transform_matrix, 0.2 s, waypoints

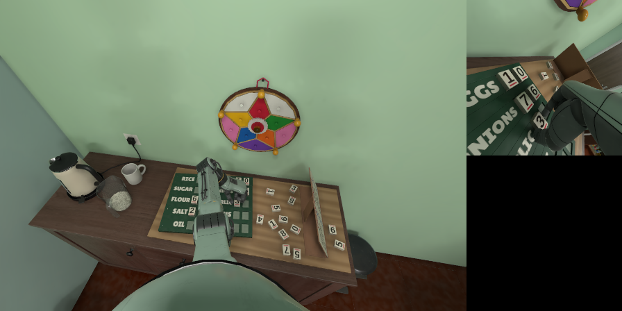R 593 -186 49, -26 3 -97, -19 -98 2, 18, tips 20 31 148, 20 82 150, 8 54 76, -13 52 68. Base. Head -16 49. Camera 105 -22 968, 63 -19 -75, -28 -96 0
matrix: 0.948 -0.188 -0.258 0.593 -0.186 -0.982 0.033 -0.186 -0.259 0.016 -0.966 0.049; gripper: 0.018; thumb: 0.020 0.031 0.148; index: 0.020 0.082 0.150; middle: 0.008 0.054 0.076; ring: -0.013 0.052 0.068
base: 0.000 0.000 0.000
head: -0.286 0.850

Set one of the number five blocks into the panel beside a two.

gripper: 0.020; thumb: 0.020 0.030 0.148; index: 0.019 0.083 0.150; middle: 0.008 0.053 0.080; ring: -0.013 0.051 0.072
base: 0.000 0.000 0.001
